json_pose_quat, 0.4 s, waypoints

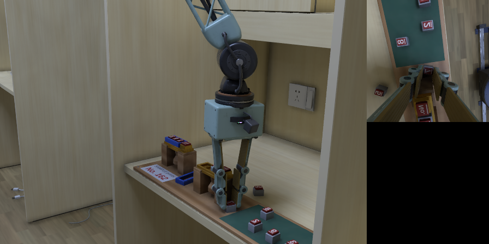R 723 -462 794, -1 1 -100, -96 27 2, 25. Camera 81 -1208 1258, 54 80 -27, 83 -56 0
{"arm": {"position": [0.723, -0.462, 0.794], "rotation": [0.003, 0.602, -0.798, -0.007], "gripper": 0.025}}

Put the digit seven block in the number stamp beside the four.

{"arm": {"position": [0.727, -0.463, 0.797], "rotation": [0.000, 0.599, -0.801, 0.001], "gripper": 0.019}}
